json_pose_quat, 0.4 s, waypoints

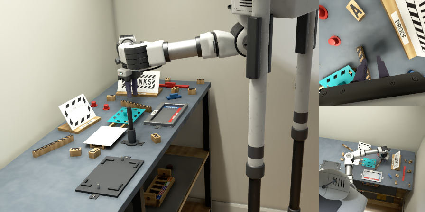R 805 9 52, 0 0 -100, 8 -100 0, 26. Base. Camera -486 1203 681, 64 -67 -37, -74 -67 -6
{"arm": {"position": [0.805, 0.009, 0.052], "rotation": [0.001, -0.999, -0.042, 0.002], "gripper": 0.026}, "base": [0.000, 0.000, 0.000]}

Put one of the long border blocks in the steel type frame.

{"arm": {"position": [0.795, 0.037, 0.050], "rotation": [0.001, -0.999, -0.036, 0.002]}}
